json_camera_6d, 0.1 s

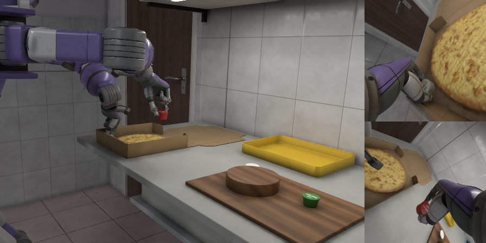R -73 -32 1147, 23 97 3, 54 -16 82, 21, tips 14 22 124, 14 70 125, 7 45 62, -10 43 56. L -302 62 1379, -34 91 24, -15 20 -97, 21, tips 15 -22 124, 15 -71 125, 6 -45 63, -11 -43 56. Base. Camera 381, 3 -98 -21
{"right": {"position": [-0.073, -0.032, 1.147], "rotation": [-0.806, 0.173, 0.566, 0.545, -0.157, 0.824], "gripper": 0.021, "thumb": [0.014, 0.022, 0.124], "index": [0.014, 0.070, 0.125], "middle": [0.007, 0.045, 0.062], "ring": [-0.010, 0.043, 0.056]}, "left": {"position": [-0.302, 0.062, 1.379], "rotation": [0.930, 0.361, -0.067, -0.148, 0.202, -0.968], "gripper": 0.021, "thumb": [0.015, -0.022, 0.124], "index": [0.015, -0.071, 0.125], "middle": [0.006, -0.045, 0.063], "ring": [-0.011, -0.043, 0.056]}, "base": [0.000, 0.000, 0.000]}

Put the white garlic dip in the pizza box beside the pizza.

{"right": {"position": [-0.073, -0.031, 1.146], "rotation": [-0.806, 0.173, 0.566, 0.545, -0.157, 0.824], "gripper": 0.006, "thumb": [0.014, 0.033, 0.122], "index": [0.016, 0.058, 0.123], "middle": [0.007, 0.045, 0.062], "ring": [-0.010, 0.042, 0.056]}, "left": {"position": [-0.302, 0.064, 1.379], "rotation": [0.930, 0.361, -0.068, -0.149, 0.202, -0.968], "gripper": 0.006, "thumb": [0.016, -0.032, 0.122], "index": [0.017, -0.060, 0.123], "middle": [0.006, -0.045, 0.063], "ring": [-0.010, -0.042, 0.056]}, "base": [0.000, 0.000, 0.000]}
